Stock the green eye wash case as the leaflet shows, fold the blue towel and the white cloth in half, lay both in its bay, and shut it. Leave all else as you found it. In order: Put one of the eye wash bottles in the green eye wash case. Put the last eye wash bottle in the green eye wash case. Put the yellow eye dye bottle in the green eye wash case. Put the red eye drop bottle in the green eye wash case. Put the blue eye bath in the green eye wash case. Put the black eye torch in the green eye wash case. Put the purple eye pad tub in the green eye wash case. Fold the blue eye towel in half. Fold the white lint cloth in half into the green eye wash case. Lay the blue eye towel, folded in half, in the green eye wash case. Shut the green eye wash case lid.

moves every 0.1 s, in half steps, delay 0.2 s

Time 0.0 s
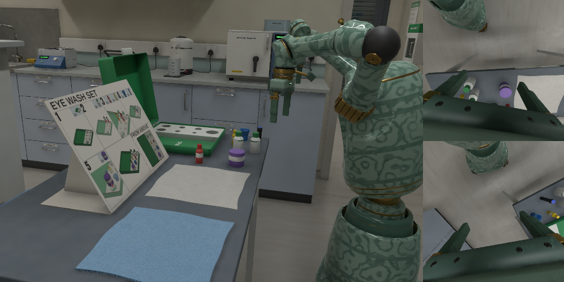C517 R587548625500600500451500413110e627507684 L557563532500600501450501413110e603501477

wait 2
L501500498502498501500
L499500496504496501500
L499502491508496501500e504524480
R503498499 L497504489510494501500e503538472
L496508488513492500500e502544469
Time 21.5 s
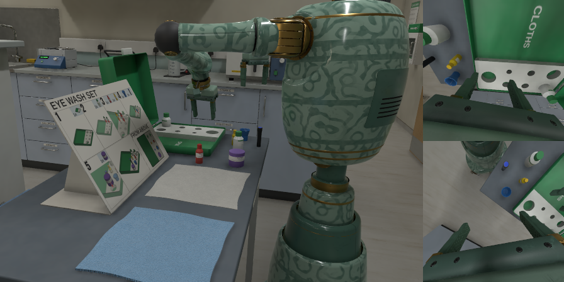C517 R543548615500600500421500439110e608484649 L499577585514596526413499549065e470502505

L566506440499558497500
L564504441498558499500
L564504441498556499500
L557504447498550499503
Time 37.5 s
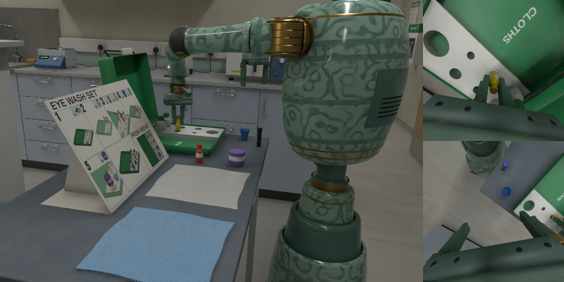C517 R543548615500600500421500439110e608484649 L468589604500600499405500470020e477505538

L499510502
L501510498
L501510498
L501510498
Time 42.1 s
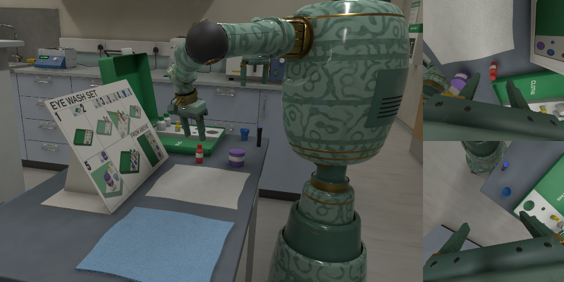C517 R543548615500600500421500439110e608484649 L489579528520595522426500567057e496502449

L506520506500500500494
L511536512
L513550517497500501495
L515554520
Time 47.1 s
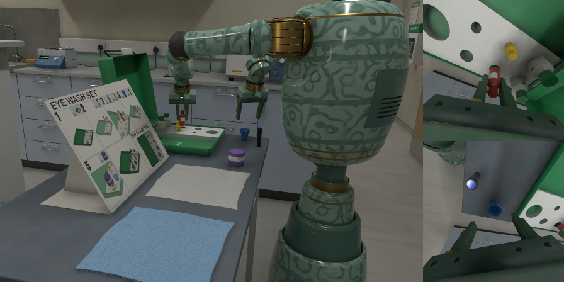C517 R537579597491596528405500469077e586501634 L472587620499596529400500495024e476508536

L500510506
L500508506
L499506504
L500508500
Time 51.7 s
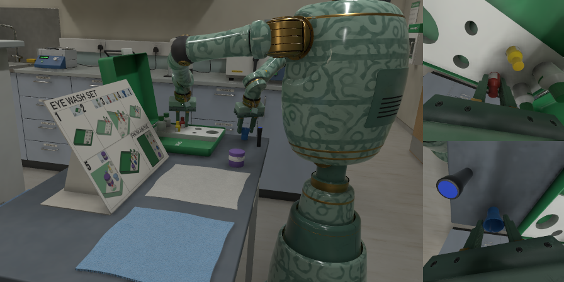C517 R536593600491596528405500469042e586509633 L471594621498596529400500495038e478511539

R522424505500514500500e515456520 L503440492
R532418513500522500500 L508424490500502500500
R542416518500528500500 L537428491500512500500
R547418522500530500500 L570450494500524500506
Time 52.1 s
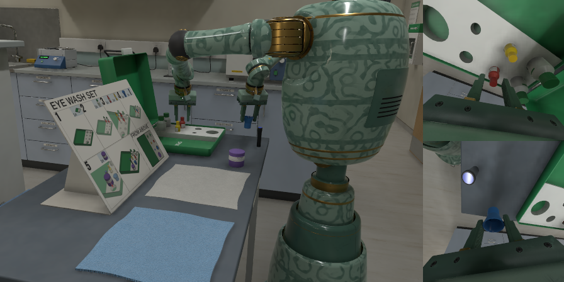C517 R540578601493596529402499478042e589500637 L472583619498596529400500495038e475504535

R551416525501532498500 L594472497500532500500
R551418525501532498500 L609490501501538498509
R547424524501532498500 L616498499499540497500e508494521
R542432520501528498500 L616498499498540499504e511492529
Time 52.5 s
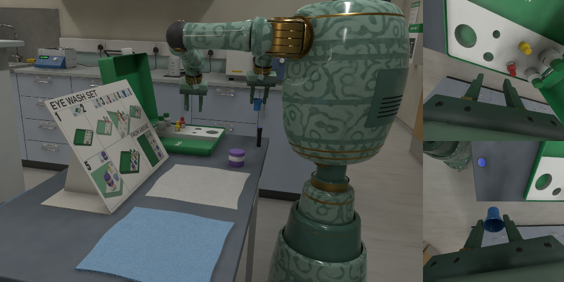C517 R550560606499596529400499500042e597488643 L490576618504596529401499517048e475501535

R531448515500520500500 L612496499500538500500
R520464509500514500500 L604498499501536498500
R511484506 L579500497501528498500
L553500499500518500500
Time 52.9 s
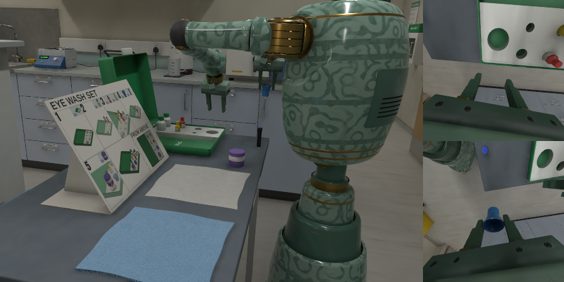C517 R557549610504596529401499516042e603481646 L513576618512596526410500543052e478500541

L525498500500508500500
L509498499
hold
hold
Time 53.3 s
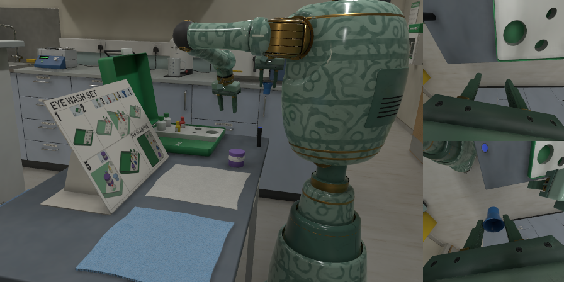C517 R557549610505596529401500517042e604481646 L520576617514596525414500551052e479500544

hold
hold
B499501504
B496506516
B493512534
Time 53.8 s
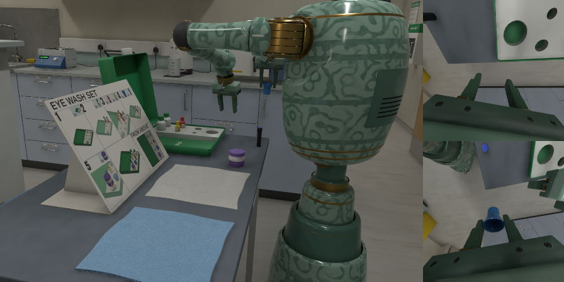C517 R557549610505596529401500516042e603481646 L520576617514596525414500550052e479500543

B489517550
B486521562
B484523567
B484523567
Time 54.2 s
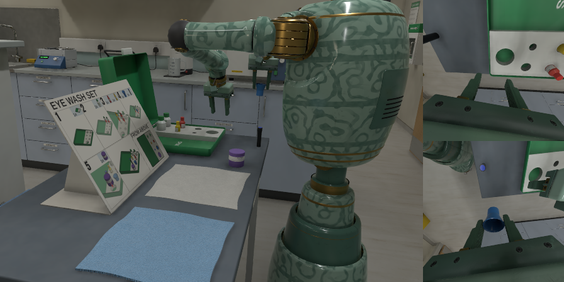C517 R544549595501596529400500503042e586481637 L507576598511596527408500538052e476500519

B485521562
B488518552
B492513537
B496507519
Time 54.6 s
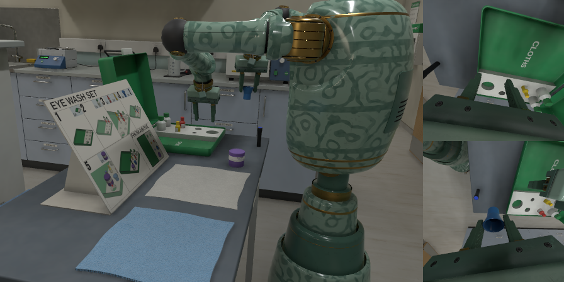C517 R531549573496595529401500485042e565481621 L494576568506596529402500521052e478500485

hold
hold
hold
hold
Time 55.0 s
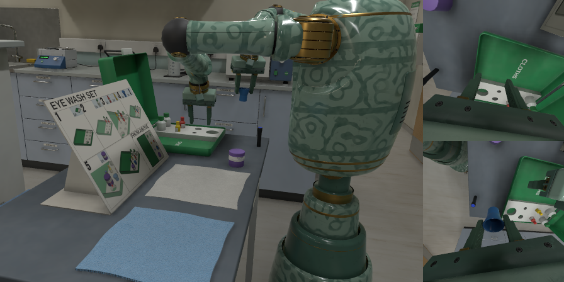C517 R529549569494596529402500482042e561481618 L492576563505596529402500518052e479500479

R491504508500498500500
R481510525500494500500
R467520544500490500500
R452526556500488500500
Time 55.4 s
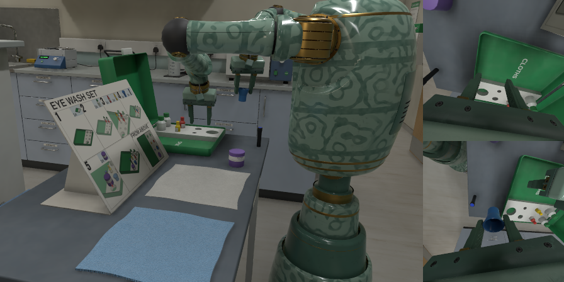C517 R527550571494596529402500480042e562481619 L492576563505596529402500518052e479500479

R443530565500484500500
R439532570499482502500
R440534573501482503500
R437534574501484503500
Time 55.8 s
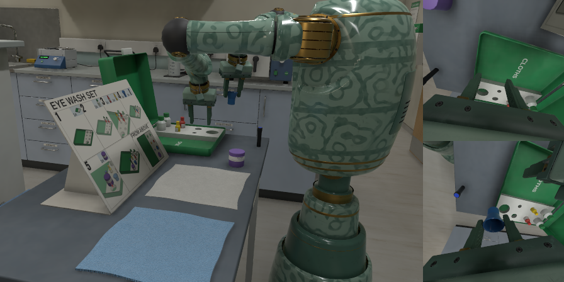C517 R516556584492596528405500470042e565485624 L492576563505596529402500518052e479500479

R438532572500484500500
R437534574500482500500
R437534574501482503500e499534504
R439534570501482503500e497540501 L504498501
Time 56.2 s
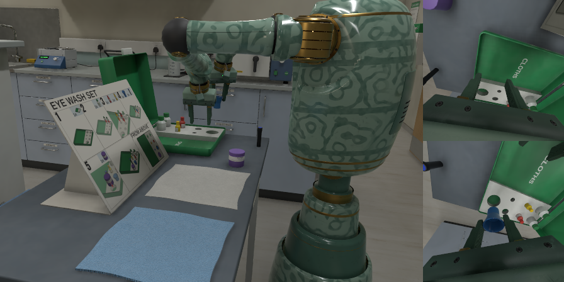C517 R502564599489596526409501458042e565490626 L492576563505596529402500518052e479500479

R445542564501484503500e491544495 L520498504500506500500
R453550554501486503500e489542490 L539498511500512500500
R467558537500490500500 L565496520500520500500
R480560523500494500500 L590494526500526500500
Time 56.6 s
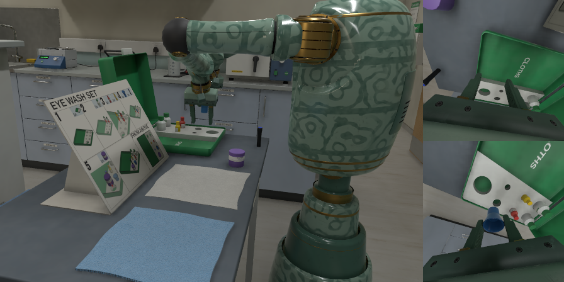C517 R491573613485596525415500448042e564498625 L496576564506596529402500522052e479500481

R492550510 L606494529500530500500
R497534501 L614492531501532498500
R501516498 L614492531501534498500
R501504498 L613494529501534498500
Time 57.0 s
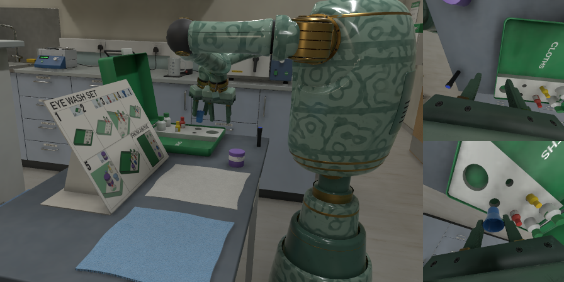C517 R488583616485596525416501446042e562506622 L517575570512596527409500542052e482500492

L609494528500532500500
L601494527500528500500
L577494521503522499500
L553496513503516499500
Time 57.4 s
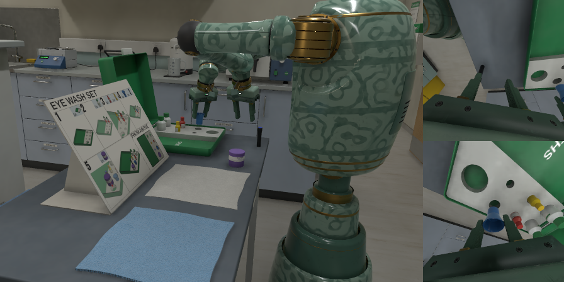C517 R488584616484596525416500446042e562506622 L539574576518596523421500562052e488501507

L528498505
L510498501
hold
hold
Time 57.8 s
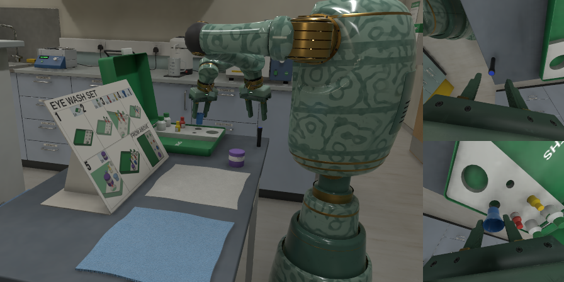C517 R488584616484596525416500446042e562506622 L546573578520595522426500567052e491501512

hold
L502510501
L505522504498500499493
L511536506
L513546506500500500489
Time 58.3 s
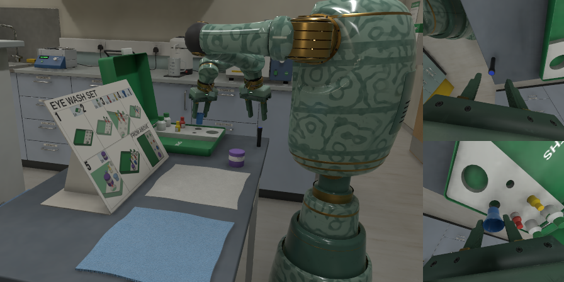C517 R488584616484596525416500446042e562506622 L546575578520595522426500567052e491503512

L514552509
L514552509
L511542506
L508528503500500500500
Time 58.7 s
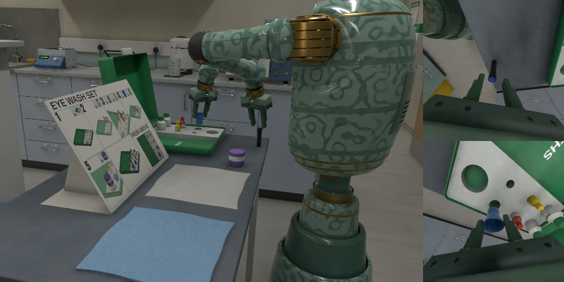C517 R488584616484596525416500446042e562506622 L549585580520596522426500567040e494511515

L504512501
L502504501500500500497
L502500501500500500497
L501498498500500500476
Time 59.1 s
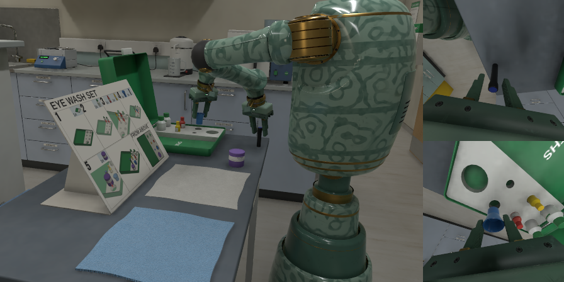C517 R488584616484596525416500446042e562506622 L550590581520595522426500567040e495514516

L501498498
hold
hold
hold
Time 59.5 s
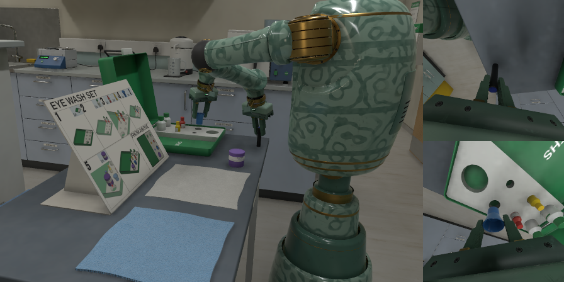C517 R488584616484596525416500446042e562506622 L550590580520595522426501567018e495514516

hold
R501502498
R500504494
R501508492
R501508492
R501508492499500502500
R499508491
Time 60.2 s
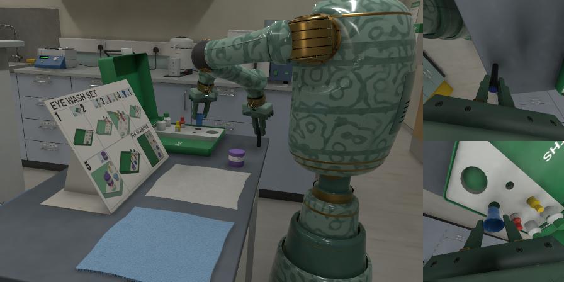C517 R488585615484596525416500446042e561507621 L550590580520595522426501567018e495514516

R499508496
R498508499
R499508504
R498508506
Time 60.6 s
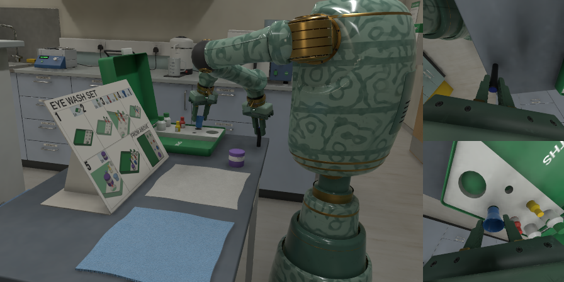C517 R487587614484596524416500446042e561508621 L550590580520595522426501567018e495514516

R498508506
R499508502
R500510500
R501510498
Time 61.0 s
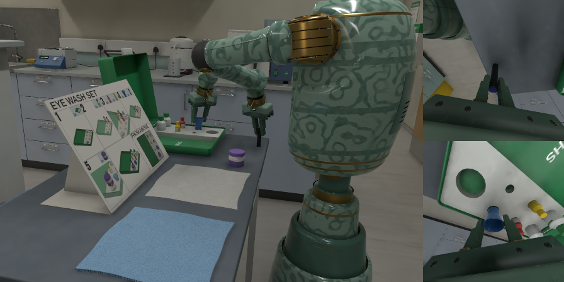C517 R487589615484596524416499446042e561510620 L550590580520595522426501567018e495514516

R501510498
R502510501
R502510501
R501510498
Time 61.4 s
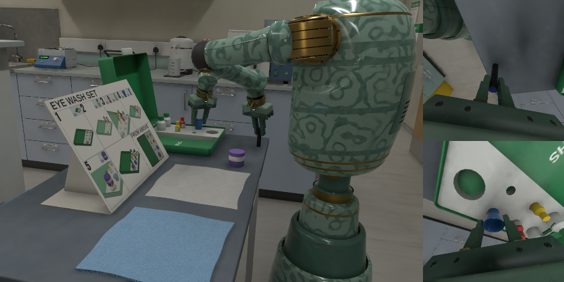C517 R487592615484596524416500446042e561511620 L550590580520595522426501567018e495514516

R501510498
R501510498
R500510500
R501516498
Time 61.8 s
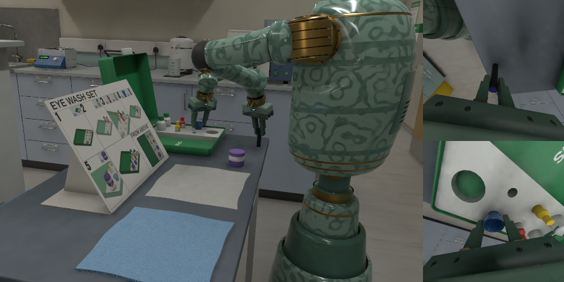C517 R487594615484596525416499446042e560513619 L550590580520595522426501567018e495514516

R502498501
hold
hold
hold
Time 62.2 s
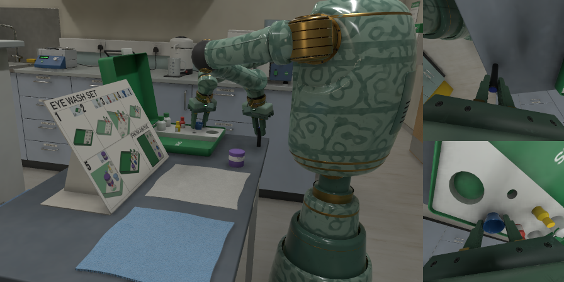C517 R487594615483595525416499446042e561512619 L550590580520595522426501567018e495514516

hold
hold
R502500501500500500513
hold
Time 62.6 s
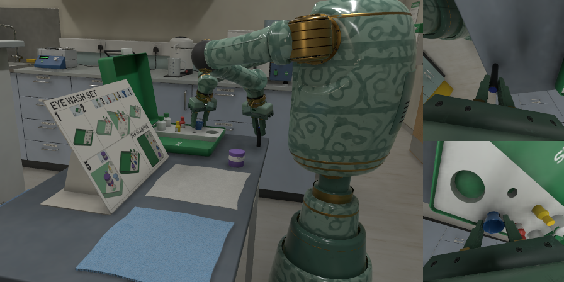C517 R487594615483596524416499446042e561513619 L550590580520595522426501567018e495514516

R503498499
hold
R501494498
R501482498
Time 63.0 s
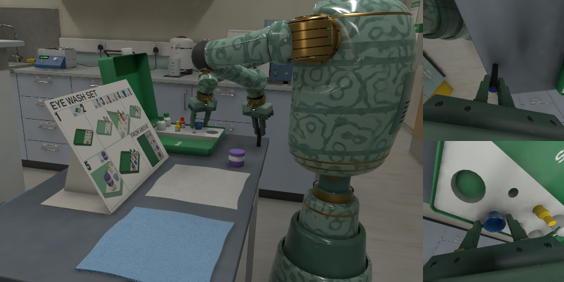C517 R487594615483596524416499446055e561512619 L550590581520595522426501567018e495514516

R503464497 L500494500
R504440499500498500500 L499480497
R504426512500494500500 L492464499500496500500
R504424539500486500500 L476444503500490500500
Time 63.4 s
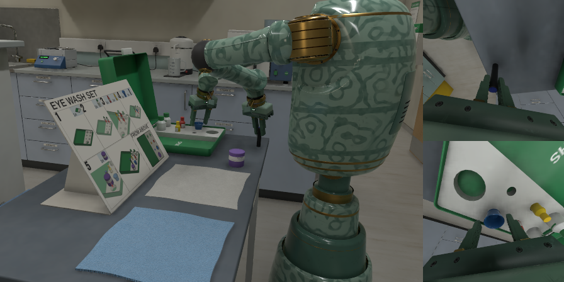C517 R487589614483596524416499446055e562508621 L550589581520595522426501567018e495512516

R504428565501480498500 L452438511500480500500
R504432577501476498500 L422450525500466500500
R503436579500476500500 L405466534500456500500
R503440575500476500500 L395474537500452500500
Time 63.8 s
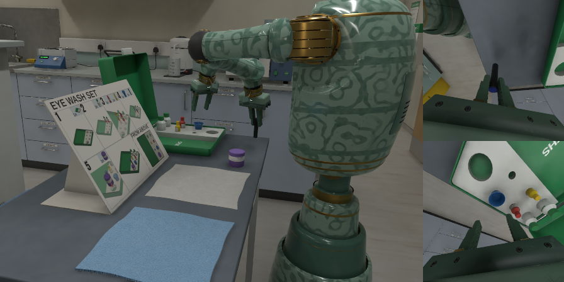C517 R488573624481595523423500436055e567498628 L543578582518595524419500559018e491504512

R502448564500480500500 L395478537500450500500
R499462546500486500500 L395478537501450503500
R501478528500492500500 L394478534501452503500
L394478534499452502500
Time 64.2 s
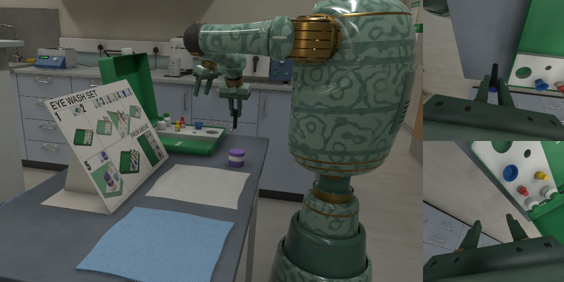C517 R488562639478595519434500425055e572494632 L521573590509596528404501527018e489501510

R501496503 L396480535500450500500
R500498500500500500500 L398484534502450501500
L408500530501456503500
L432528522501468503500e520516530
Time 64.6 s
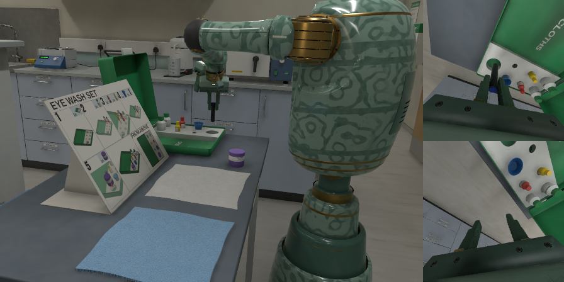C517 R488560641477596519436500423055e572493632 L498569598498596529400501491018e491499512

L458548513499480502500e520528523
L481548506499490502500
L496534501
L503516499
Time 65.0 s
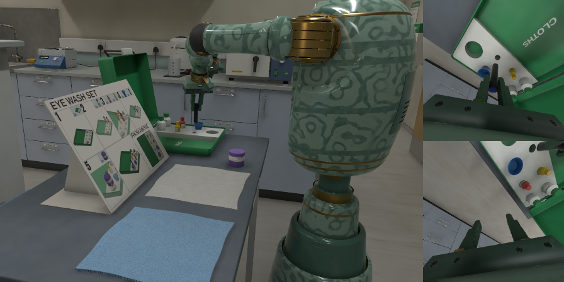C517 R488560641477596519436500423055e572493632 L485575602492596528405500470018e495505517

hold
hold
hold
hold
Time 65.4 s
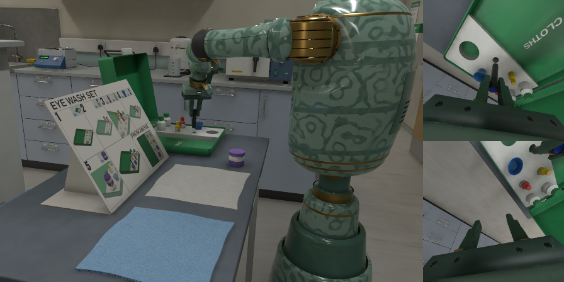C517 R488560641477596519436500423055e572493632 L485578602491596528405500469018e495506517

L503504497
L504508495502500501500
L504510493
L503508492
L504508495
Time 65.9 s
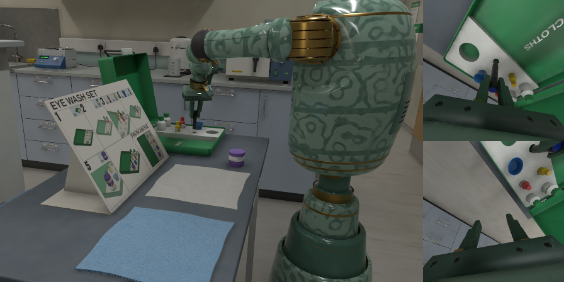C517 R488560641477596519436500423055e572493632 L485580601491595529405500469018e494506516

L504508495
L503508499
L499508502
L499510504
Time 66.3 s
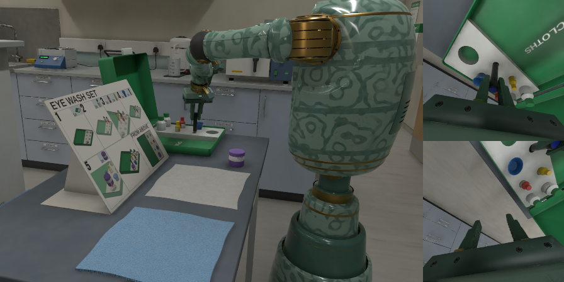C517 R488560641477596519436500423055e572493632 L486582601491595529405500470018e494507516

L499510504
L499508504
L499508502
L500510500
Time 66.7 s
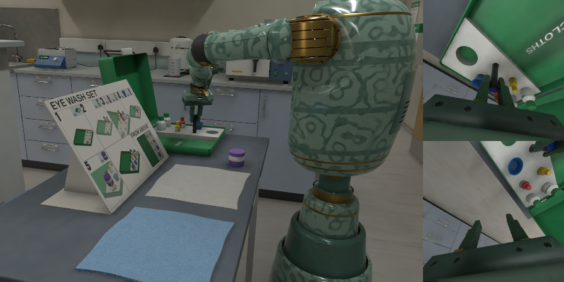C517 R488560641477596519436500423055e572493632 L485584601491595529405500469018e495509517

L501510498
L501510498
L501510498
L501510498
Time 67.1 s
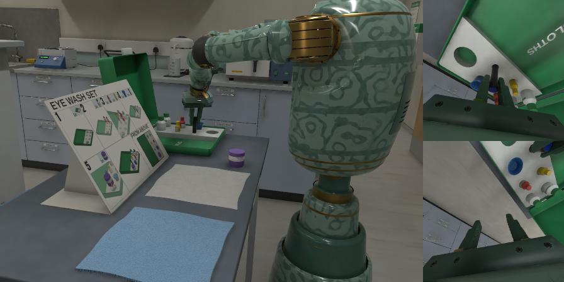C517 R488560641477596519436500423055e572493632 L485586602491595529405500470018e496511517

L503510499
L503512499
L503512499
L500498500
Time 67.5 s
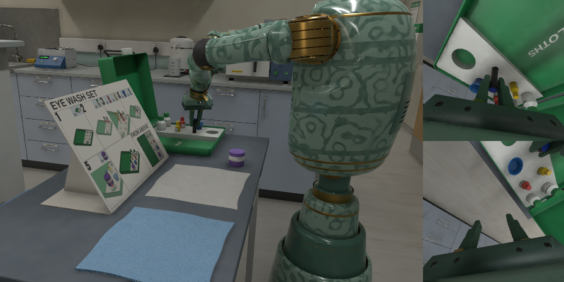C517 R488560641477596519436500423055e572493632 L485588601490595529405500469018e496512517

hold
L500498500
hold
hold
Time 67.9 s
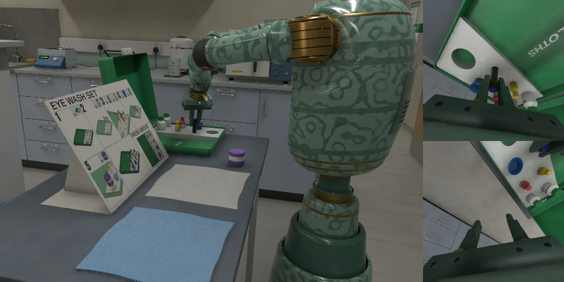C517 R488560642477596519436500423055e572493632 L485588602491595529405500470018e496512517

hold
L500500500500500500514
hold
hold
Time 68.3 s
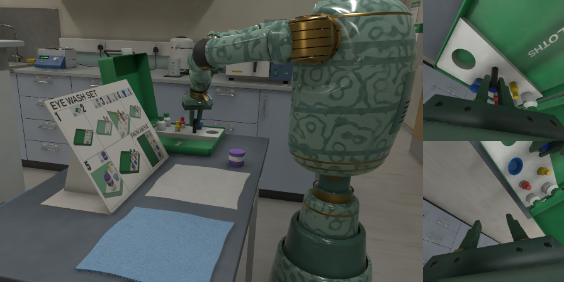C517 R488560641477596519436500423055e572493632 L485588601491595529405500470022e496512517

hold
L503496499
L503486497
L501470496
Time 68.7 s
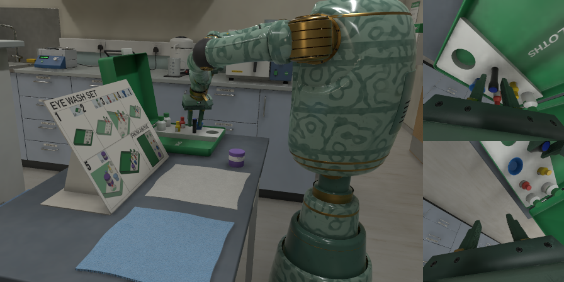C517 R488560641477596519436500423055e572493632 L485588601491595529405500470032e496512517

L500448494
L495432490
L473428485500502500500
R502498494 L449434481501504498500
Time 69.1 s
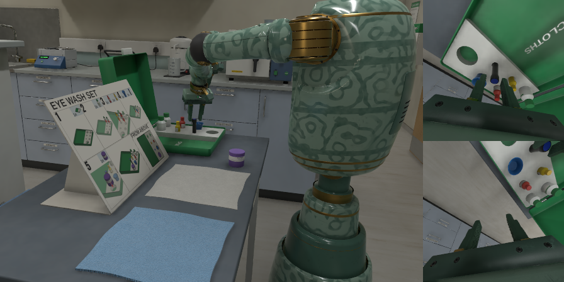C517 R488560641477596519436500423055e572493632 L485578600490595529405500470032e493506514

R506502481498502499500 L429446479501506498500
R513506462499506497504 L421454478498508499500
R521510437497510495500 L423460479498508499500
R525512418496512494503 L432464482500506500500
